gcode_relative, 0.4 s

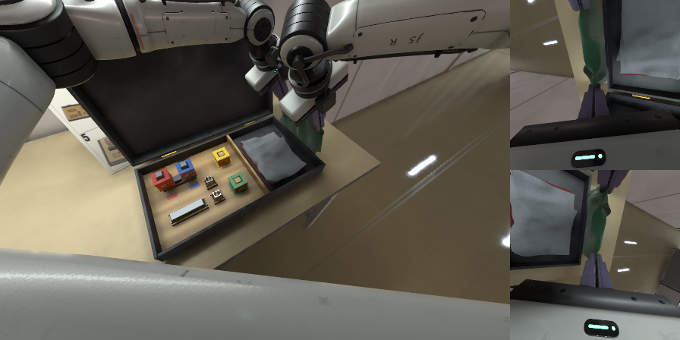R 523 -124 965, 38 -36 -85, 52 -68 52, 4. L 652 -36 953, 42 -33 -85, -52 68 -52, 3. Base. Head 6 54. Camera 142 7 1266, 58 6 -81, 10 -100 0

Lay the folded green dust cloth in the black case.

T1 G91 G1 X-31.7 Y40.7 Z-13.9 A0.0 B0.0 C0.0 S2.5
T2 G91 G1 X-30.8 Y40.8 Z-12.8 A0.0 B0.0 C0.0 S0.4
